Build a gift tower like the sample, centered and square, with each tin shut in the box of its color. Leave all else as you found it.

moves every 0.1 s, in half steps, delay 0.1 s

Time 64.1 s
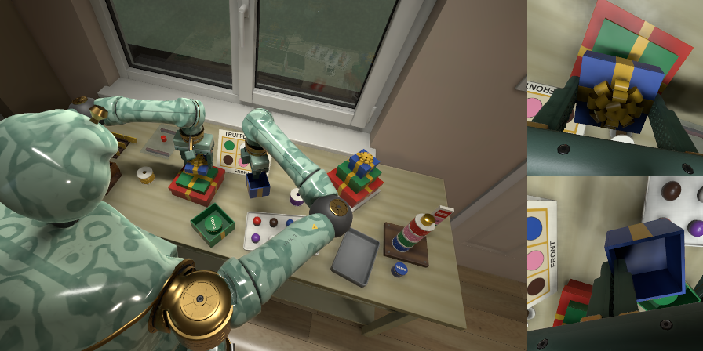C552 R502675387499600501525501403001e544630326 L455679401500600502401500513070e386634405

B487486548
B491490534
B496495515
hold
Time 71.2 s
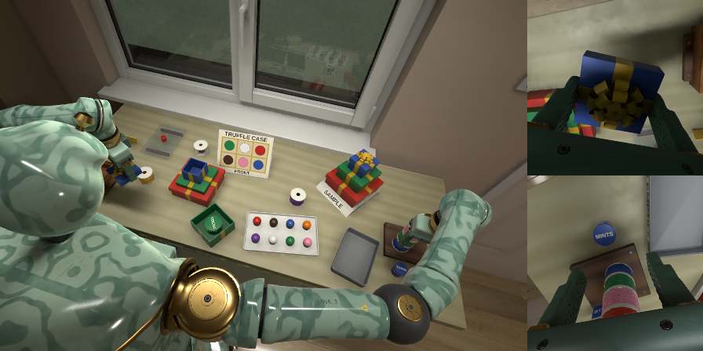C552 R617681327499600500409499542064e564625278 L407668383501600501424500565070e336632384

R507606499500508497500e499518518
R503580500
R500550500501502499500
R499522501
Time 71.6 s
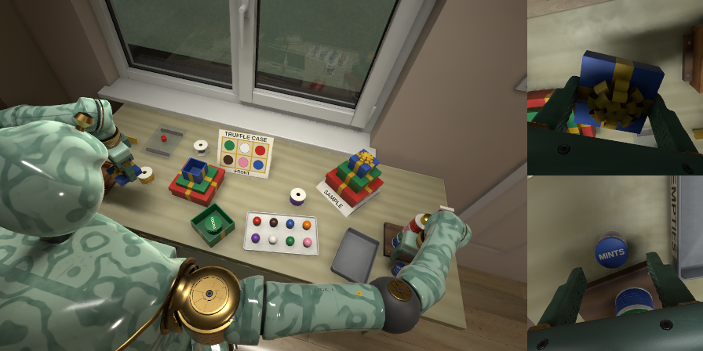C552 R619701327500600500411500546064e564629282 L407668383501600501424500565070e336632384

hold
hold
hold
hold
R501510493
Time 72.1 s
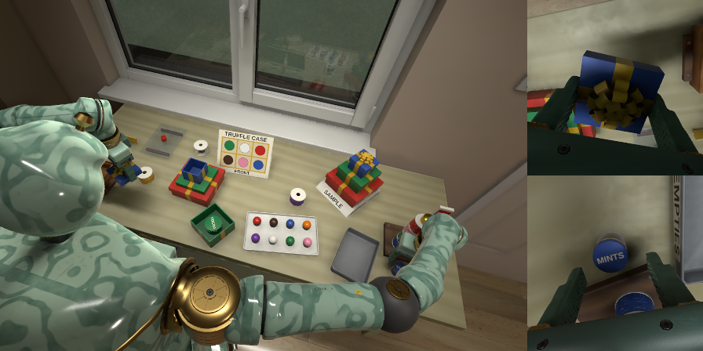C552 R618702327500600500412500547064e564630282 L407668383501600501424500565070e336632384

R501520487
R500530489
R500530494
R500518500
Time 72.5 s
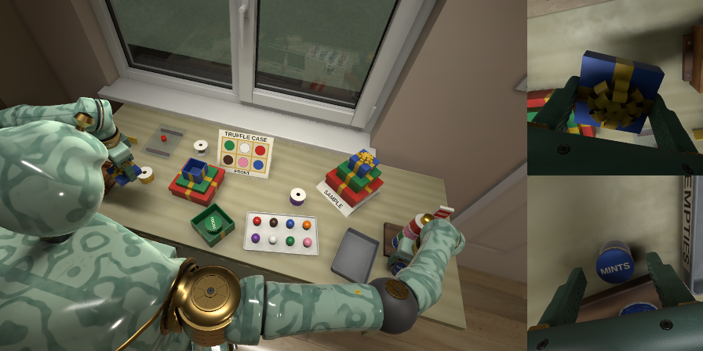C552 R619707325500600500412500547064e564631282 L407668383501600501424500565070e336632384

hold
hold
hold
R499500499500500500469
hold
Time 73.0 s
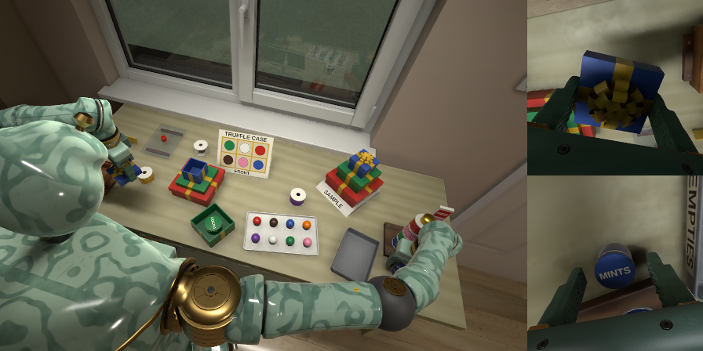C552 R619709325500600500412500547064e564632283 L407668383501600501424500565070e336632384

hold
hold
R501486499
R501464499
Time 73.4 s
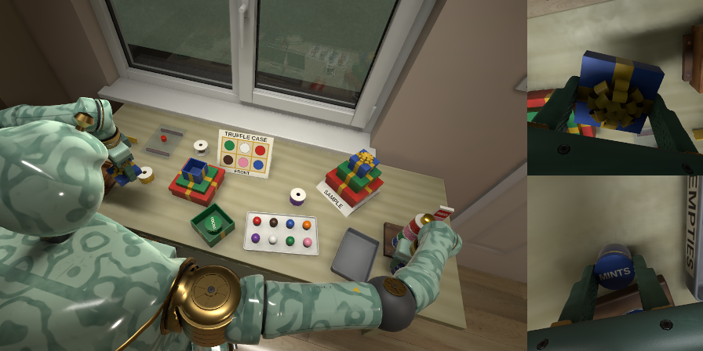C552 R619709325500600500412500547037e564632283 L407668383501600501424500565070e336632384

R499432499500496500500
R497400500500492500500
R492378503500486500500
R479372510499480501500
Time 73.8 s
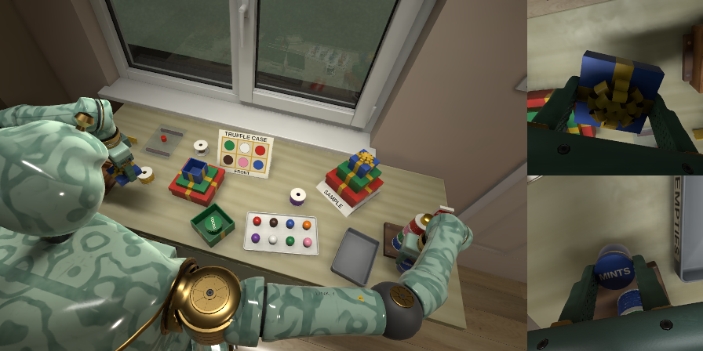C552 R619699325500600500411500545037e564628279 L407668383501600501424500565070e336632384

R454384522499472501500
R424408535499462501500
R397438545499454501500
R385468552499450501500
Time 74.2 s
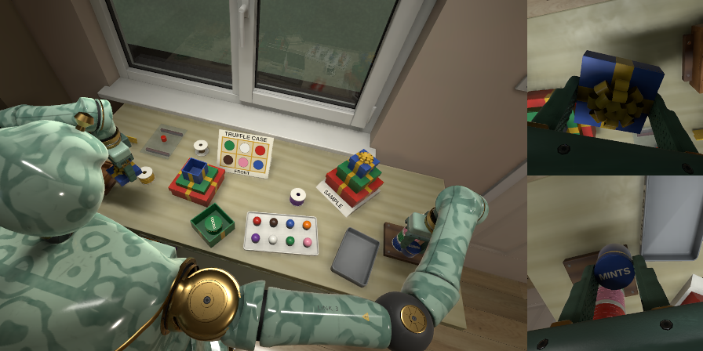C552 R610673329501600500403500526037e564624273 L407668383501600501424500565070e336632384

R378490556500450503500
R373500558500448503500
R372500556500448503500
R372500556500450503500e505490532
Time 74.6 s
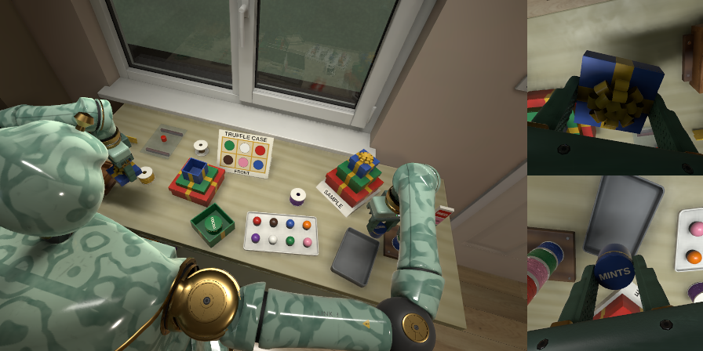C552 R586669341501600500400501491037e564624272 L407668383501600501424500565070e336632384

R372502556500450503500e502486544
R372502556500450503500
R373502555500450503500
R373500555500448503500
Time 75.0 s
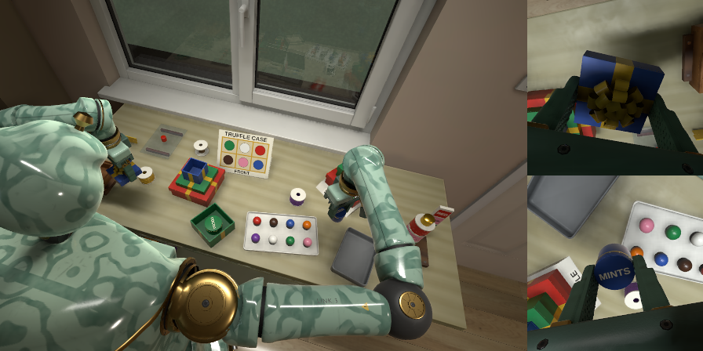C552 R560669353501600500410501456037e564622280 L407668383501600501424499565070e336632384

R372500556500448503500
R373502555499450501500
R373502555499450501500e476484596
R373500555500450503500
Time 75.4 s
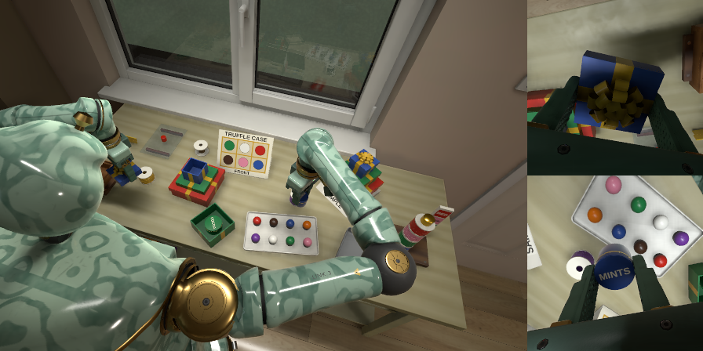C552 R535669364501600500432500427037e562620298 L407668383501600501424499565070e336632384

R376498555501450501500
R376500555501450501500
R376500555501450501500
R376500555501450501500
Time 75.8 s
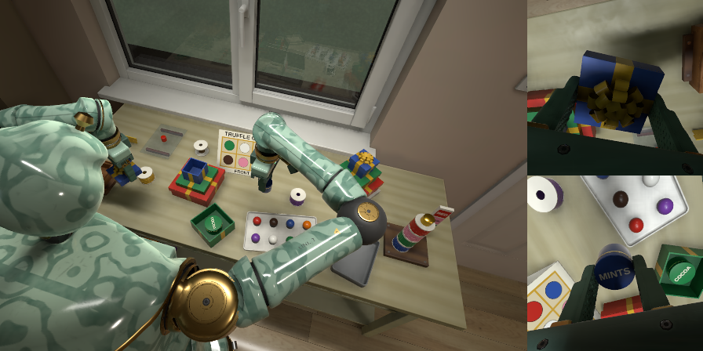C552 R512669375501600500458500409037e553617320 L407668383500600501424499565070e336632384

R375500556501450501500
R375500556501450501500
R375500556501450501500
R376500555501450501500
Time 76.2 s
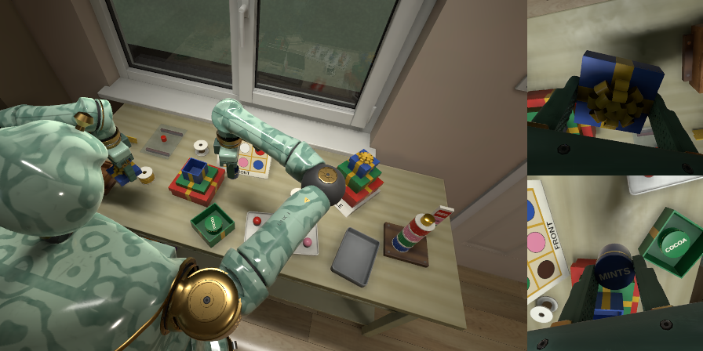C552 R483669388501600500498500400037e537618340 L407668383500600501424499565070e336632384

R382504552501452501500
R390512549501456501500
R416522538501466501500
R454532522501478501500
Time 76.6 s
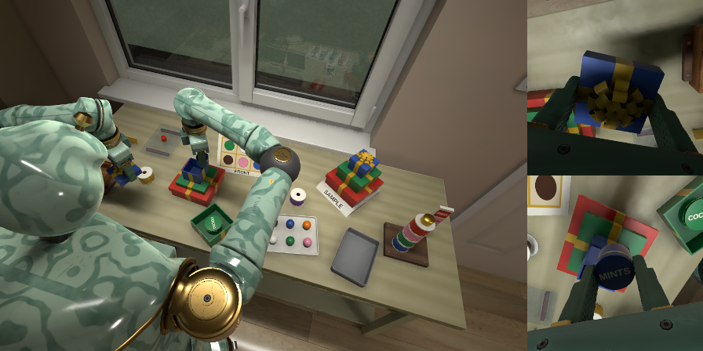C552 R459670399500600500531499405037e514621353 L407668383501600501424499565070e336632384

R483530509501490501500
R497516503
hold
R499500499
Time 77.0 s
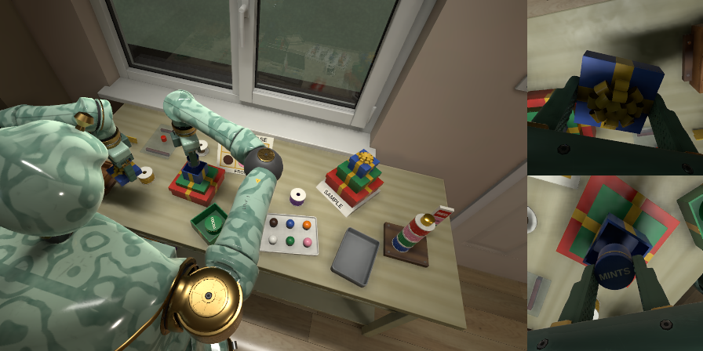C552 R453675402500600500541500409037e508626356 L407668383501600501424500565070e336632384

hold
R500508497500498500500
R500520494501498499500
R500532494
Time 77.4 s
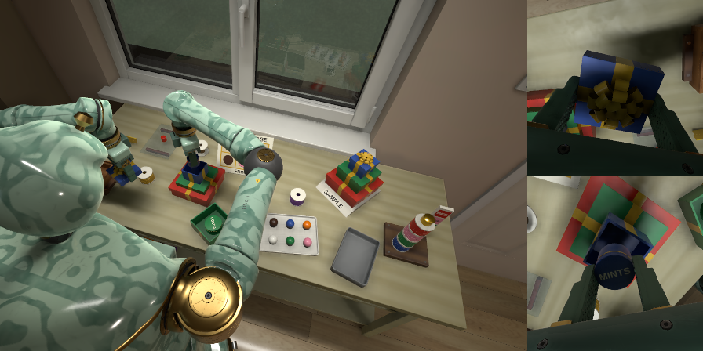C552 R452676402500600500541500409037e508626356 L407668383501600501424500565070e336632384

R500538497
R501540499
R501542499
R501536499
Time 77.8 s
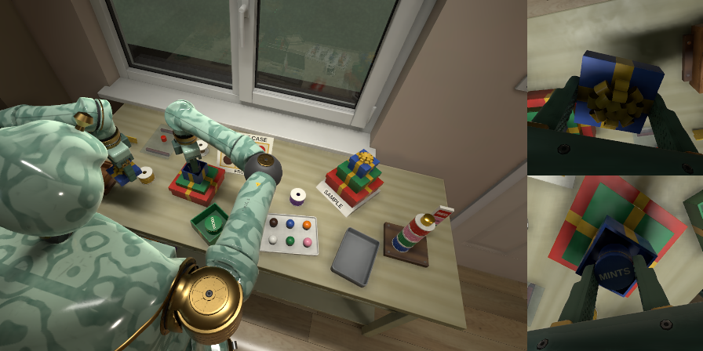C552 R452684401500600500541500409037e508631355 L407668383501600501424500565070e336632384

R499530499
R499518499
hold
R501500499
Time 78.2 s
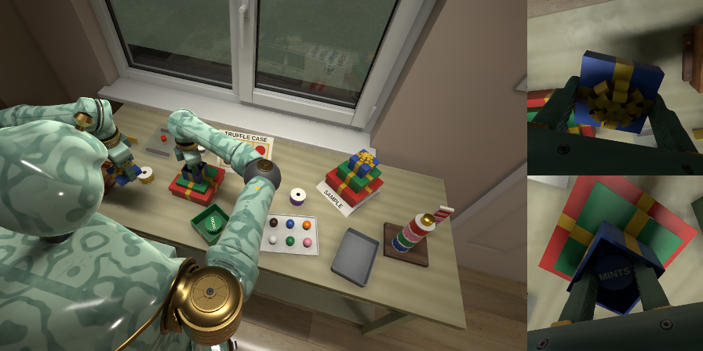C552 R452690401500600501541500409037e508636355 L407668383501600501424500565070e336632384

hold
hold
R500500500500500500510
R500500500500500500503
R499490499
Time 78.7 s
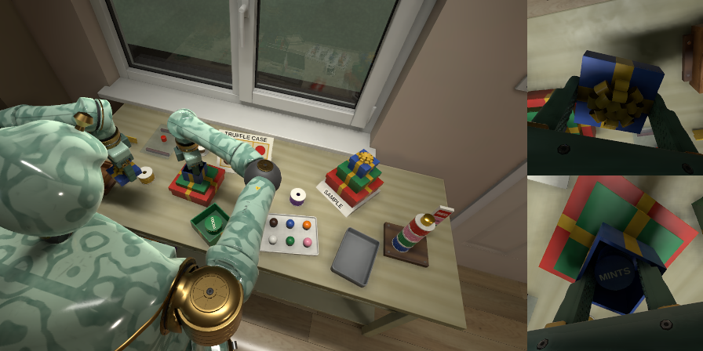C552 R452690402500600501541500409044e508636355 L407668383501600501424500565070e336632384

R499472499
R503448500 L509498503500498500500
R506432500500500503500 L527500510500494500500
R525442503499500504500 L554504522500490500500
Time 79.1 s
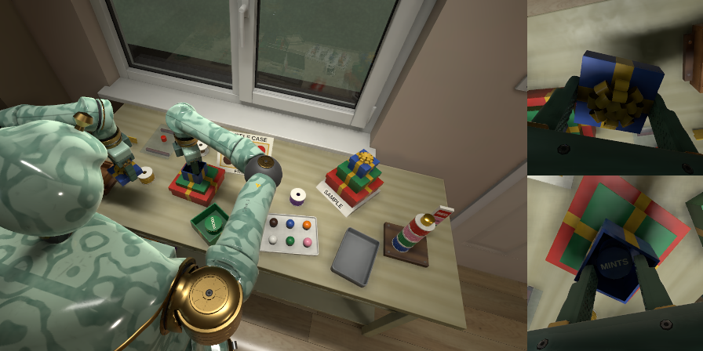C552 R453683402500600501541501409040e508632355 L408668384501600501423500564070e337632384

R557470508497500506500 L581508535500484500500
R588498508494500509500 L599510544500480500500
R608510505494500511500 L612510548500478500500e609508523
R615514495493500513500 L616510550503478500500e613512516
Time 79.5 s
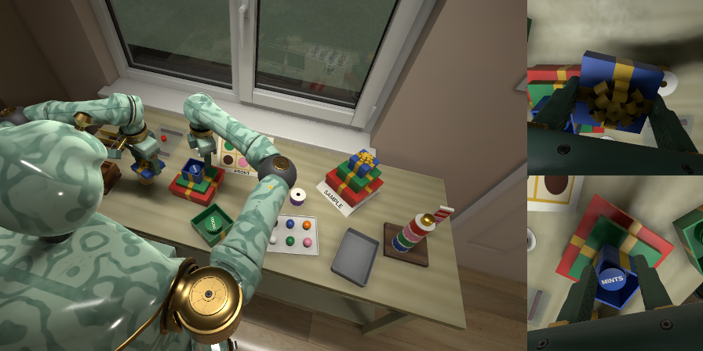C552 R466678403495600498541501409040e516629352 L425670391500600500416500555070e352631389

R616516485493502513500 L614510550503478500500e616508507
R613516476493502513500 L605512547501478499500e607508499
R609514469494500511500 L597518541501480499500
R590510468494500509500 L570528529501484499500
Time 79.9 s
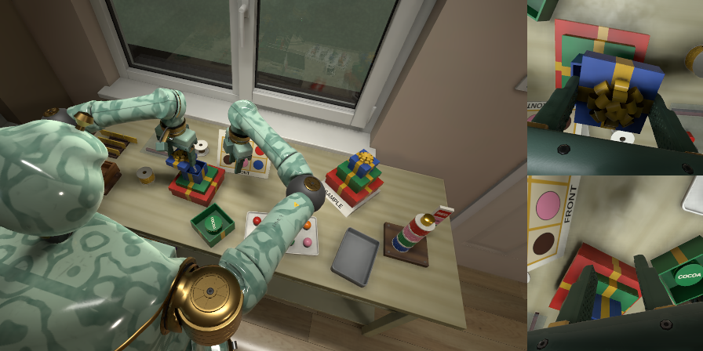C552 R490682400485599494541500409040e533634342 L448672401500600499409500541070e375633391

R566508472496500507500 L538536515
R537504483 L511530506503496497500
R514502491499500501500 L501516501
L500502500
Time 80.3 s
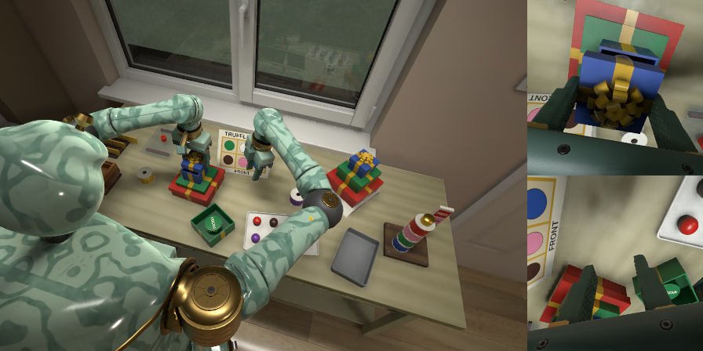C552 R502683395481598492541500409040e542636334 L455679404500600500406500535070e385637389

R499498499
hold
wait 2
R497498500
hold
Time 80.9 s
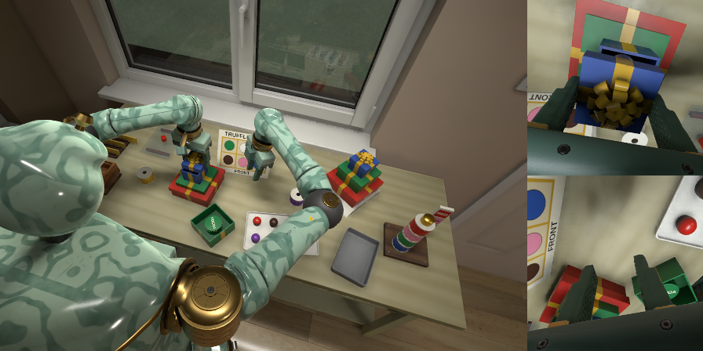C552 R502683395481598491541500409040e542636334 L456679404501600500406500535070e385637389

hold
hold
L493498487509498506500
L487498479516496510500
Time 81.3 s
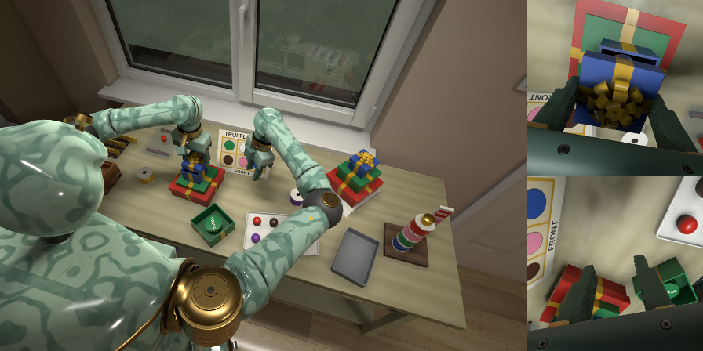C552 R502683395481598491541500409040e542636334 L455679404500600500406500535070e385637389

L489502483518496510500
L496504493517498508500
L499510499513500507500
L499510499510500507500
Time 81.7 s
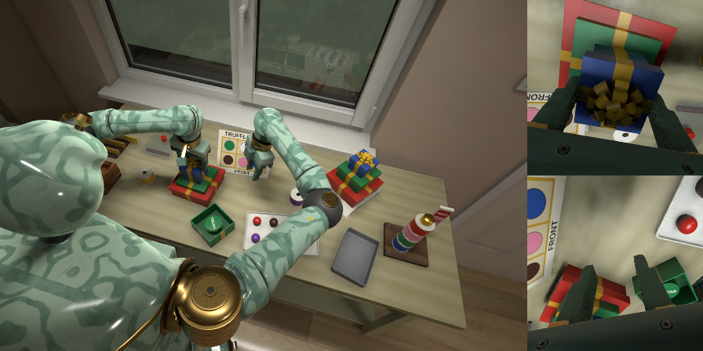C552 R502683395481598491541500409040e542636334 L454680401494599513406490532070e385635390

L497506503
L496500507
L496500510
L494500509
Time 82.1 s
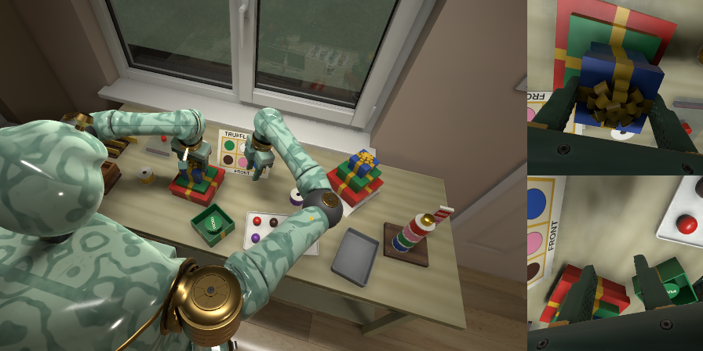C552 R502683395481598491541500409040e542636334 L453681402491598516406486532070e386635389

L496502507496500496500
L496504504489500492500e489522500
L499508501483500492500
L499510501483500492500
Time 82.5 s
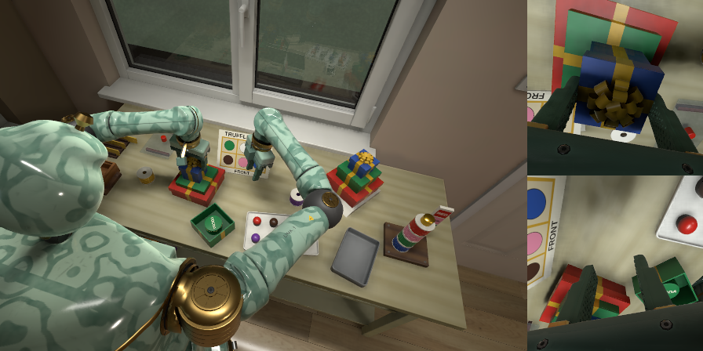C552 R502683395481598492541500409040e542636334 L453682403495599511406492533070e384637390

L500510500487500496500
hold
L500498497
hold
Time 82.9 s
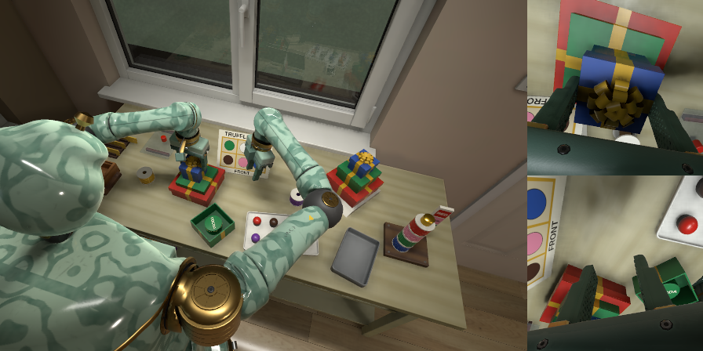C552 R502683395481598491541500409040e542636334 L453683404497600503406496533070e383640389

hold
L500506500499500499500
L501510499
L507510493499500499500
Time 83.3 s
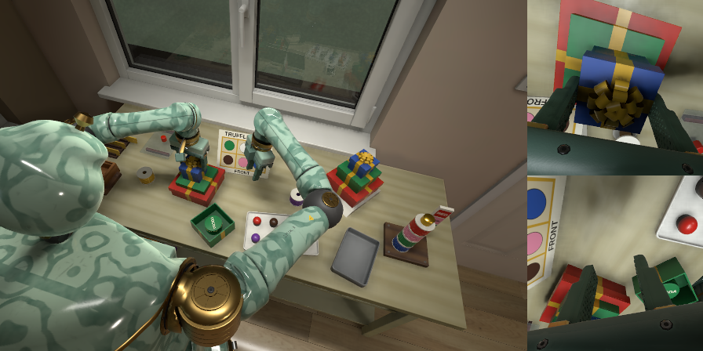C552 R502683395481598491541500409040e542636334 L453684404498600503406497533070e383640389

L511506489
L508506491
L503508497
hold
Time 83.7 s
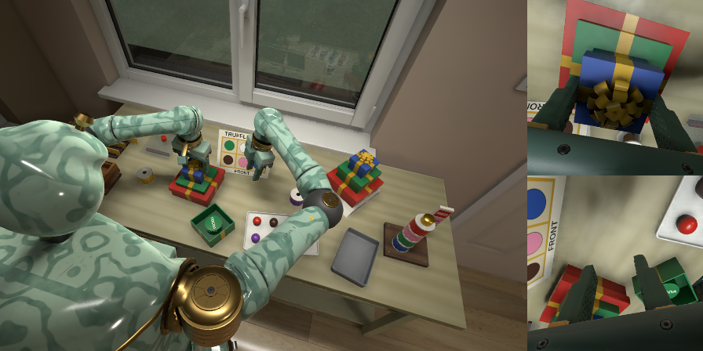C552 R502683395481598491541500409040e542636334 L454686402498600502406497533070e384641389

hold
hold
L499502501500500500517
hold
hold
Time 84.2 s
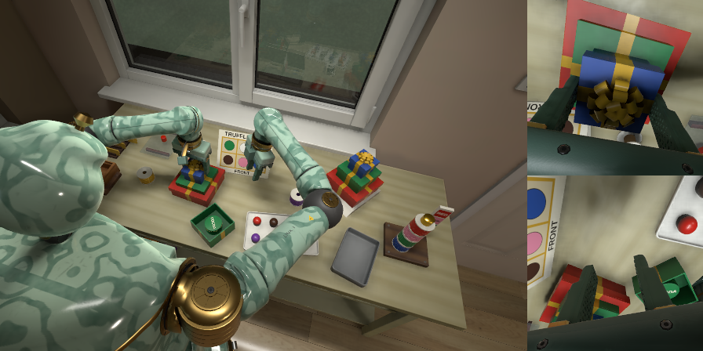C552 R502683395481598491541500409040e542636334 L454686402499600502406498533085e384642389

L499500499
R489500503500500500518 L499488499
R469502512 L499468499
R439504525 L499440499501506499500
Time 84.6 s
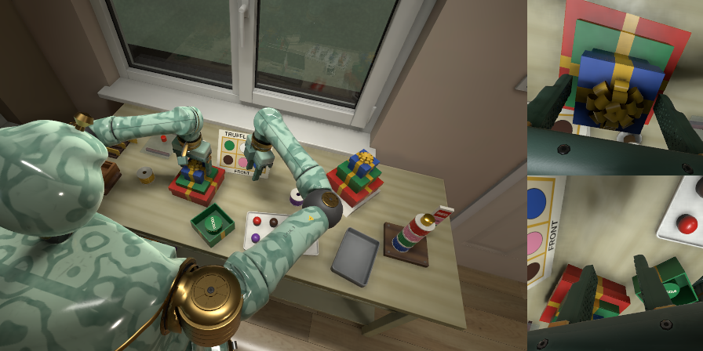C552 R501683395481598491541500409040e542636334 L454686402498600502406498533087e384641389

R408506536 L499416499504514499500
R390516544 L491426483506528497471e487464507
R386528545 L481462459507546493500
R404536538 L463504452508562489500
